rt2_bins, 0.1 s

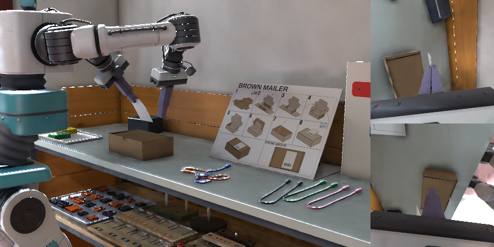R 503 -94 158, 3 34 -94, -100 4 -2, 0. L 501 68 198, 67 -1 -74, 74 -1 67, 0. Base. Camera -577 -1350 393, 68 72 -16, 72 -69 0

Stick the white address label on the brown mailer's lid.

0 128 128 128 128 128 128 255 123 113 125 128 128 127 255 128 128 128
